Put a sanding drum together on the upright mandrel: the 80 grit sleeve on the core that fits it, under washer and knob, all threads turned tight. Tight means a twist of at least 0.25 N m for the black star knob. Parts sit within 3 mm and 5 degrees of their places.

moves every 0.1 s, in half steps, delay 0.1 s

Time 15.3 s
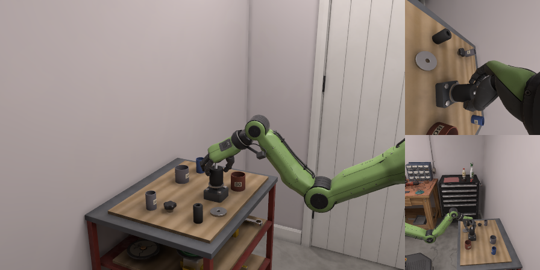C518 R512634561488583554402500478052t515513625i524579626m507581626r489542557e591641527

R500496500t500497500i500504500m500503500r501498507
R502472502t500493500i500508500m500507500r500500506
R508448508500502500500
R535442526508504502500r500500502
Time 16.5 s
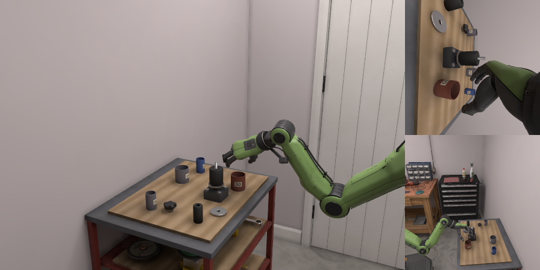C518 R533635577487567573401500483067t515506625i524588626m507588626r490540566e610654538

R500508500
hold
hold
R500518500
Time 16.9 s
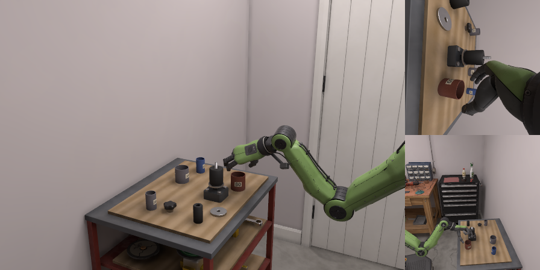C518 R533637577487566574401500483067t515506625i524588626m507588626r490540566e611655538

R498536500500498500500
R500548500
R500548500t500503500i500497500m500496500
R500540500500498500500t500511500i500489500m500488500
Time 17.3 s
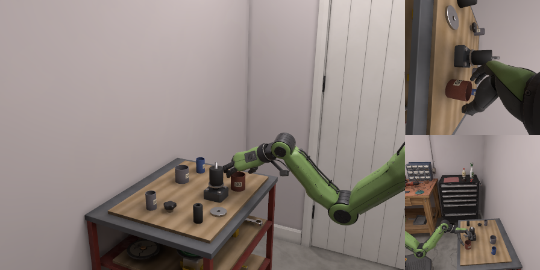C518 R533646577486566574402500482066t515506625i524587626m507587626r490540566e616659536

R500530498t500511500i500489500m500488500
R500516498t500510500i500488500m500488500
Rt500497500i500494500m500499500
Rt501503500i500499500m500498499
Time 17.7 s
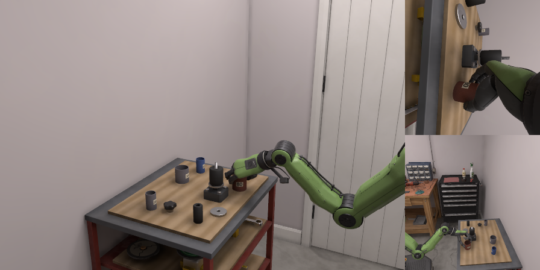C518 R533650577486566574402499481049t514512625i524575626m507576626r490540566e618661535

Rt502511499i499499499m500497498r500500498
R498496500t502517498i499497499m500493498r500500497
R500472500i499495499r500500497
R500444502500502500500t501515498i499492499m499490498r500500497
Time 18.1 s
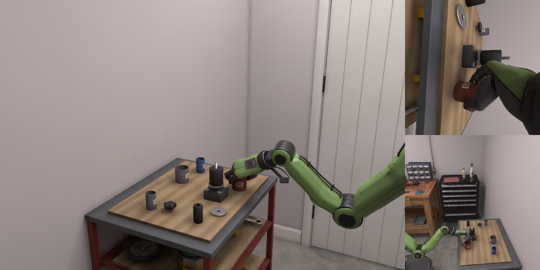C518 R533648577486566573402500482047t515515625i524577625m507577626r490540563e617660536

R502420502500504500500r500500497
R503408503r500500497
R500402500
R495402495r500501497
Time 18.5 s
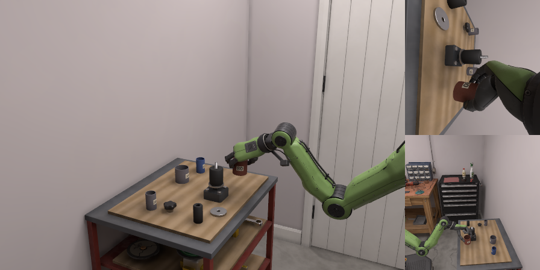C518 R533627577488566574401500484046t515515625i523576625m506576626r490541560e607651539

R481408483500494500500
R467418472500488500500
R450444458500482500500t500515498r500501498
R438470449500480500500
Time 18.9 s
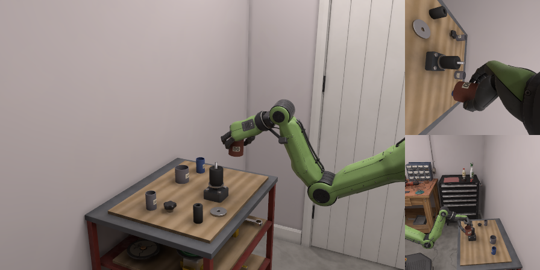C518 R526613572482566572403500476046t515515625i523576625m506576626r490542557e594639536

R436494447500480500500
R443510452500482500500
R459514464500486500500
R474512478
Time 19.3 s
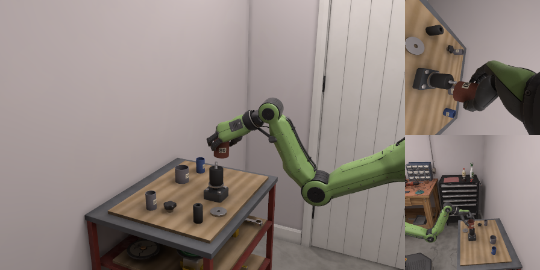C518 R514613562473567570407500464046t515515625i523576625m506576626r490542556e589637528

R487506487500496502500
hold
Rt499515498i500493499r500501500
hold
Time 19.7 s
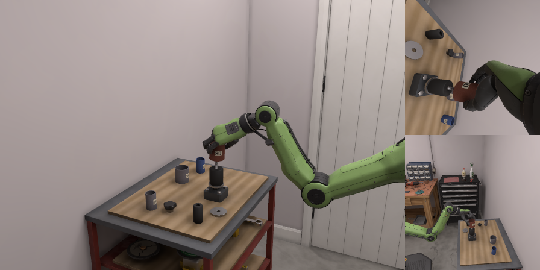C518 R512614561471567569408500462046t515515625i523576625m506576626r490543556e588637527

R500504500
R496518499
R494534499500498498500
R496540499
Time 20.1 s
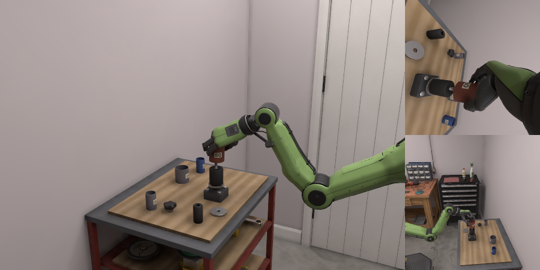C518 R511619561471567569408500461046t514515625i524576625m506576626r490543556e589639527

R498538500
R500538500
R500542500
R500550500
